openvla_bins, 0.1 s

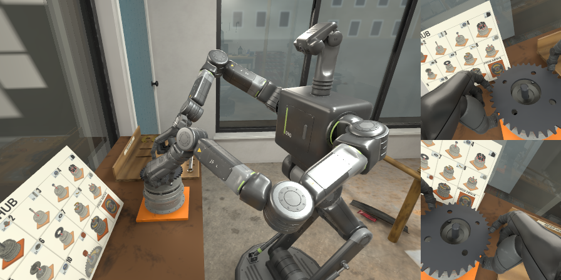R -179 79 905, -2 98 17, -100 -2 2, 26, tips 13 17 124, 18 81 125, 6 35 72, -9 33 68, -20 34 61. L -167 142 773, -5 75 66, 98 -9 18, 22, tips 10 -23 122, 19 -84 125, 6 -36 72, -9 -33 68, -20 -34 62. Base. Camera 617, 0 -90 -43

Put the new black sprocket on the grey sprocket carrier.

128 129 128 128 128 128 60 128 128 128 128 128 128 128 128 128 128 128 128 128 128 128 128 129 128 128 128 128 19 128 128 128 128 128 128 128 128 128 128 128 128 128 128 128 128 128 128
